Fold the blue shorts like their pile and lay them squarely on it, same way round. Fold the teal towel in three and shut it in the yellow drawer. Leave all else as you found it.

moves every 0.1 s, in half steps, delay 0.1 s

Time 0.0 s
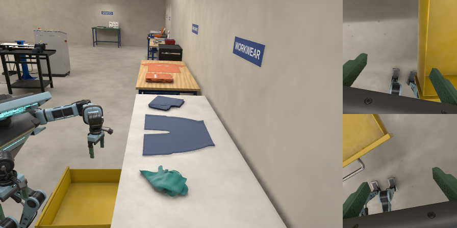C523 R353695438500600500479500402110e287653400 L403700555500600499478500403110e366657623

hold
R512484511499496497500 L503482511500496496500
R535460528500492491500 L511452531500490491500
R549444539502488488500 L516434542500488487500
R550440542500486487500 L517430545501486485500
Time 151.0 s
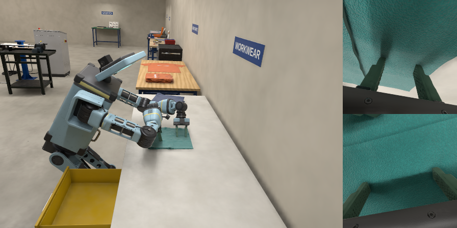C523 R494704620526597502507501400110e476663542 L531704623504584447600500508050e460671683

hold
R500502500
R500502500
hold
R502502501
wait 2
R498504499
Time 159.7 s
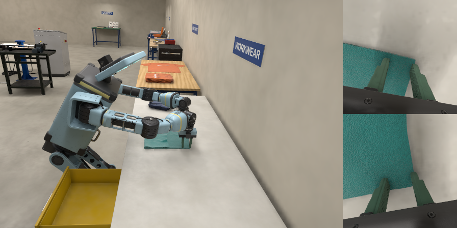C523 R537707592500600500600500508038e481647540 L535706653500600500600500508037e466652688

hold
R496510500500500500492 L496508500502500501493
hold
R496510498499500502497 L496510500500500500497
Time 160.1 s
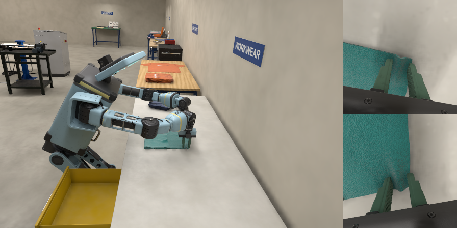C523 R536707592500600500600500508026e481647539 L535706653501600500600499508026e466652688

R494510499
R494508499500500500494 L495508502499500502494
L495508502
R496510498499500502496 L495510502500500500496
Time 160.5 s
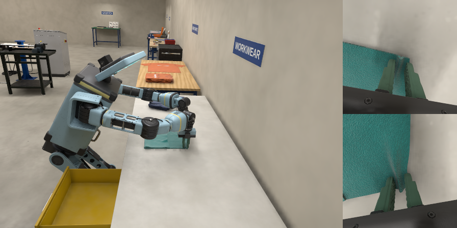C523 R536707592500600500600500508017e480647538 L534706652500600500600500507017e466652689

R494510499499500502500
R494510499500500500496 L495508502502500501496
hold
R496510498499500502497 L496510500500500500497
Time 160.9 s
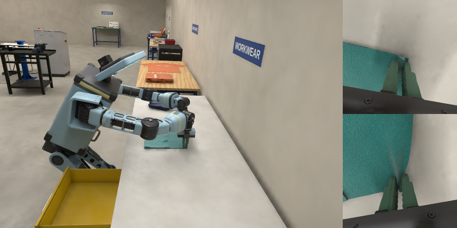C523 R535707592500600500600500508009e480648537 L533706652501600500600499507008e466653691

R495510497
R494510499 L495508502
hold
R495510497 L495510502
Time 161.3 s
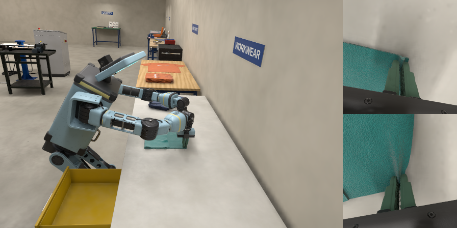C523 R534707592500600500600500508005e480648537 L532706652501600500600499507004e465653692

R496510498499500502490 L497510501501500503490
hold
hold
hold
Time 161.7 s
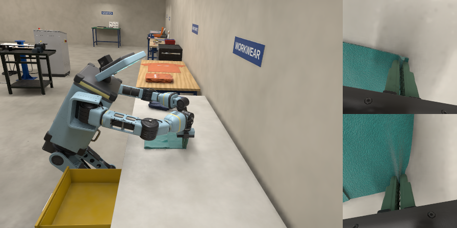C523 R534707592500600500600500508004e480648536 L532706652501600500600499507004e465653692

hold
R495496497500500496500 L495494502499498497500
R491480495499500493500 L490478502501498494500
R491468495500500491500 L490468502502500492500
R488462496502500492500 L488464501500500491500
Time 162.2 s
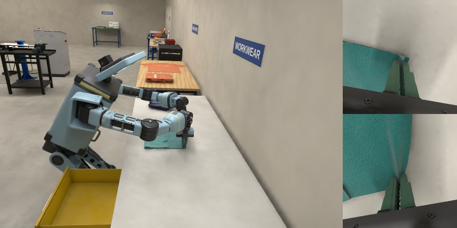C523 R533705591503600500600497508004e480647533 L531704652503600500600497508004e464653694

R481464497501500489500 L482464500500500491500
R476464499499500488500 L476464499501500489500
R472464497499500488500 L471464499501500489500
R472466497502500488500 L471466499501500489500
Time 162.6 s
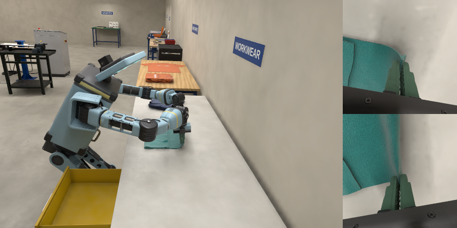C523 R529697591511599500599489508004e479644527 L527696652511599501599489507004e463652701

R471466499502500488500 L472466497500500487500
R470466498502500488500 L472466497500500487500e489490530
R465472498500500487500 L464474499500500487500e485494533
R459482496500500487500 L456480497500500487500e483500532
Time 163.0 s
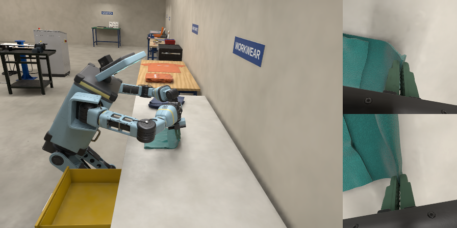C523 R523690590520598502598480507004e477642520 L521688652520598501598480507004e460651708

R456486497501500485500e490490472 L453486495501500485500e482504529
R454486496501500485500 L454486496501500485500
R454486496501500485500 L454486496501500485500
R454490496499500484500 L454488496503500486500
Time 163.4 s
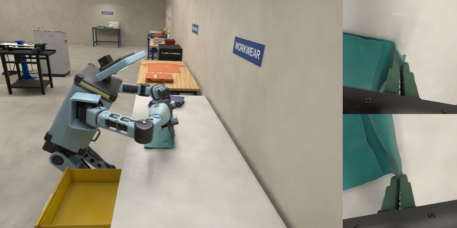C523 R513686590531595503595469507004e475640514 L511684651531595502595469507004e456652715

R458498498499500484500 L455498495503500486500
R459510496501500485500 L457510496501498485500
R459516496501500485500 L459516496501500485500
R459516496501500485500 L459516496501500485500e484510517
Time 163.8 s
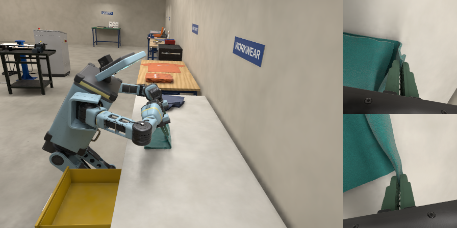C523 R503685589542591503591458507004e473641510 L501684650541591503591459507004e453654719

R461516497501500485500 L459514496501500485500
R461518497501500485500 L459516496501500485500
R463528497499500484500 L463528497501500485500e478546502
R470538498499500486500 L470538498501500485500e472564497
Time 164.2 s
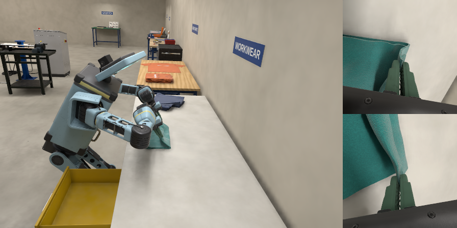C523 R494689588552586504585448506004e472645509 L492687650551586504586449507004e449657722

R471544499500500487500 L472542497503500486500e471564496
R473540499500500487500 L472540497503500486500e470554498
R480534499501500489500 L479536498501500489500e473540499
R489530499501500494500 L488530501499500493500e478526502
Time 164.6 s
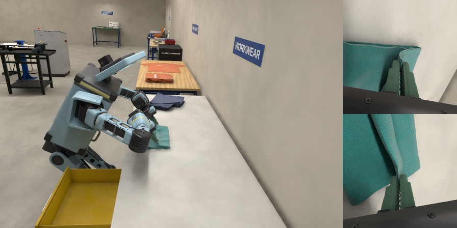C523 R488697588560580504579440506004e471652510 L485695649560580505580440506004e443670721

R494528499501500494500 L494526499500500496500e483520502
R496524500 L496524500500500496500e486516501
R497514501499500497500 L497516501
L498506499501500498500
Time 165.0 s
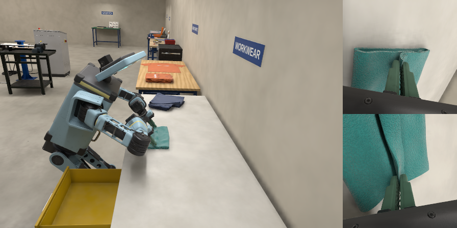C523 R486703588564577505577436505004e470656510 L483701649563577505577437506004e439675721

R500502500
L500500500
hold
hold
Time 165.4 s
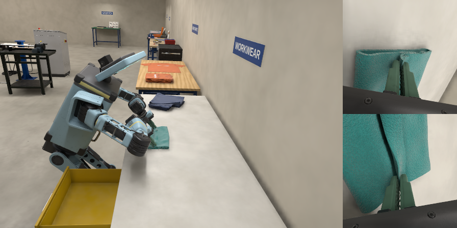C523 R486704588564577504577436506004e470656510 L483702649564577505577436506004e439675721

hold
R500498500500500500510 L500498500500500500510
R500492500502500501511 L500494500499500502511e495510497
R500490500 L500490500e493514496
R500492500499500502507 L500492500500502500507e493514496
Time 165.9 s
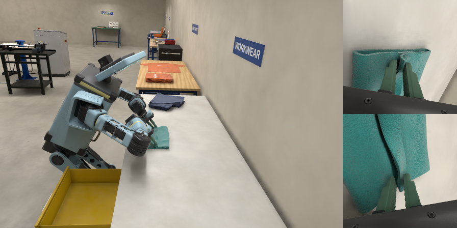C523 R486703588564577505577436505015e470656510 L483701649563577505577436506015e439676721

R500490500 L500492500500502500500e494512495
R497490501501500503500 L497492501500500504500e497510494
R489492499501500512500 L489494499498500512500
R480496499499500520504 L480498499499500520504
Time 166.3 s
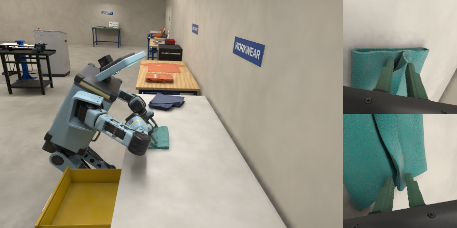C523 R485701588562578505578437506022e470655510 L483699649562578504578438506022e437678720

R476498499499498524500e502486496 L476498499499500524500
R474500498498498526500e502486496 L474498498498500526500
R466498496499500529500e501490498 L468496497499500529500
R459496496498500530500 L459496496498500530500
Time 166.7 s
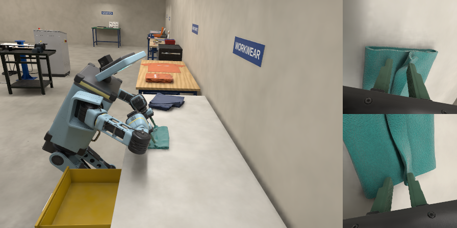C523 R481700587549587504587451507026e471652509 L478699649548588503587452506026e439678718

R454494496498500533500 L454496496497500532500e513492493
R458492498498500530505 L458494498498502530505e515480501
R475488496498500521500 L477488501503510520500e518472505
R496484495499500511504 L496482503504522509503e519462512
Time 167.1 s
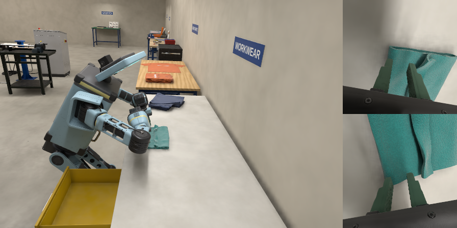C523 R471699586525597502596475508031e471650509 L468697648525597501597475505031e442675717

R505484494500500504500 L504480505507528504500e519452519
R507482495500500504500 L508482506507528504503e517448520
R506480497500500504500 L508482506505528503500e515448519
R507482495500500504506 L506482505505528503503e513448518
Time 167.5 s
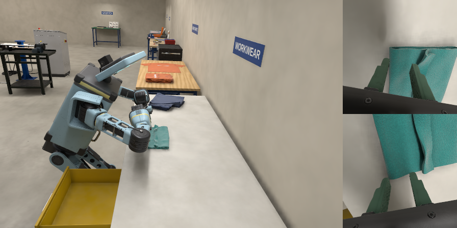C523 R471695585521598502597479508035e471648508 L469694649522597502597478487037e446667720

R505482494500500504500 L506480505505528503500e511448517
R507480495500500504500 L506480505505528503500e509448514
R509482496500500504500 L508484506505528503500e506450514
R512482495500500504504 L513484505505530503505e506454510
